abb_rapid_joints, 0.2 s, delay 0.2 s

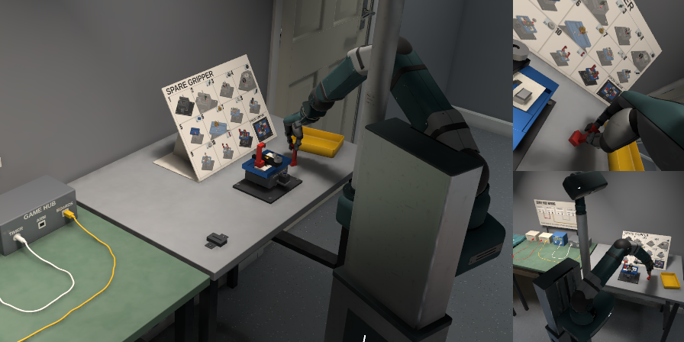R joints -82 53 81 7 -10, 147 683 71, 11 1 -99, 0 100 1, 2, tips 16 34 125, 16 58 126, 7 44 64. Torso joints 697. Base. Camera -1063 -760 1017, 52 70 -49, 82 -57 6
MoveAbsJ [-82.0,53.4,81.4,7.1,-10.2], vmax, fine, tool0;
g_MoveTo 2.3;
Set_thumb [15.5,33.8,124.7];
Set_index [15.7,57.8,126.0];
Set_middle [6.6,44.4,63.9];
Set_torso [696.9];
Set_base [0.0,0.0,0.0];

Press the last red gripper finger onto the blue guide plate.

MoveAbsJ [-82.6,53.5,82.3,4.8,-21.1], vmax, fine, tool0;
g_MoveTo 0.0;
Set_thumb [14.3,41.8,121.9];
Set_index [17.0,49.5,123.5];
Set_middle [6.6,44.9,63.4];
